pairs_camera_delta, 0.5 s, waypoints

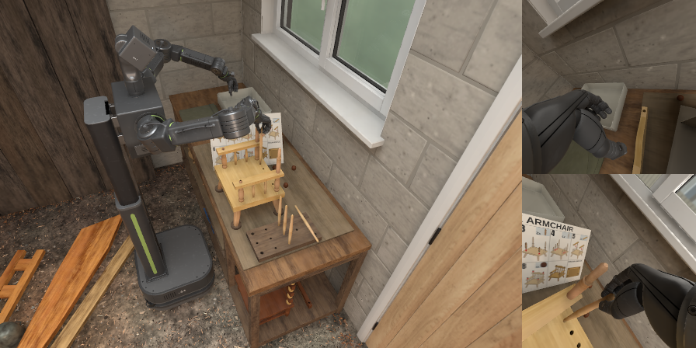R 1 -207 1493, -2 73 68, 73 -45 51, 3, tips 13 32 104, 18 49 105, 4 45 105, -11 42 103, -23 44 91. L -159 -476 1813, 12 83 55, -38 55 -75, 52, tips 13 -7 104, 17 -72 105, 3 -72 105, -10 -72 102, -23 -74 92. Base. Camera 1243, 2 -73 -68

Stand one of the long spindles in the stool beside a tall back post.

R: position x=-2 y=+7 z=+4 rotation rx=+0.1 ry=+0.0 rz=+0.0 grip=-3 thumb thumb_x=+2 thumb_y=+4 thumb_z=-1 index index_x=-1 index_y=-4 index_z=-1 middle middle_x=+0 middle_y=-1 middle_z=+0 ring ring_x=+0 ring_y=+1 ring_z=+0 little little_x=+0 little_y=+0 little_z=+0 | L: position x=+0 y=+0 z=-1 rotation rx=+0.1 ry=+0.0 rz=+0.0 grip=+1 thumb thumb_x=+0 thumb_y=+0 thumb_z=+0 index index_x=+0 index_y=+0 index_z=+0 middle middle_x=+0 middle_y=+0 middle_z=+0 ring ring_x=+0 ring_y=+0 ring_z=+0 | base forward=+0 left=+0 turn_left=+0.0
